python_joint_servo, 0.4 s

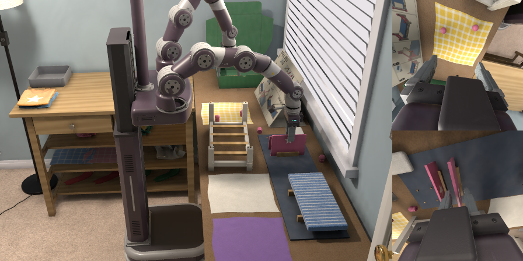R joints -3 53 32 47 0 47 6, 575 -158 868, 1 0 -100, -4 -100 0, 31. L joints 18 24 2 128 1 26 -108, 362 286 993, 0 -1 -100, -100 -1 0, 94. Torso joints 751. Base. Camera 50 -1794 1876, 6 86 -50, 100 -8 -2
right.servo_j([-0.060, 0.931, 0.554, 0.822, -0.004, 0.827, 0.108])
right.gripper.move(0.031)
left.servo_j([0.316, 0.421, 0.040, 2.229, 0.011, 0.455, -1.886])
left.gripper.move(0.094)
torso.move(0.751)
base.move(0.000, 0.000, 0.000)

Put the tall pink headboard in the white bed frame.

right.servo_j([-0.060, 0.933, 0.552, 0.820, -0.005, 0.830, 0.108])
right.gripper.move(0.034)
